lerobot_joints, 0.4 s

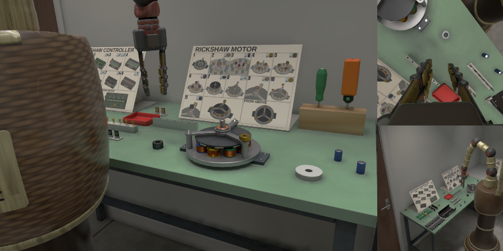R joints 45 13 47 104 -2 16 126, 329 -299 168, 0 -1 -100, -20 98 -1, 37. Torso joints 408. Base. Camera -624 -291 361, 94 -10 -32, -13 -99 -5
{"j1.pos": 44.7, "j2.pos": 12.8, "j3.pos": 47.3, "j4.pos": 104.0, "j5.pos": -2.0, "j6.pos": 15.6, "j7.pos": 125.8, "grip.pos": 28, "t1.pos": 407.8, "forward.pos": 0.0, "left.pos": 0.0, "turn_left.pos": 0.0}

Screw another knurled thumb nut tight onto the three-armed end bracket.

{"j1.pos": 34.0, "j2.pos": 15.0, "j3.pos": 46.9, "j4.pos": 101.6, "j5.pos": -0.3, "j6.pos": 15.8, "j7.pos": 117.2, "grip.pos": 28, "t1.pos": 407.8, "forward.pos": -0.1, "left.pos": -0.2, "turn_left.pos": 0.0}
